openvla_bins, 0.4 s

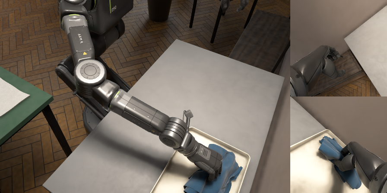R 220 250 772, 18 70 69, 91 15 -39, 0, tips 20 39 122, 16 56 126, 4 51 126, -13 47 122, -28 50 109. L 413 -424 1068, -1 66 75, -84 -41 34, 47, tips 15 -15 124, 21 -78 125, 4 -78 125, -13 -78 121, -28 -80 110. Base. Camera 767, 1 -66 -75

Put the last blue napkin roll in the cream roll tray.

134 130 125 128 128 128 0 128 128 128 128 128 128 128 128 128 128 128 128 128 128 128 128 128 128 128 128 128 127 128 128 128 128 128 128 128 128 128 128 128 128 128 128 128 128 128 128
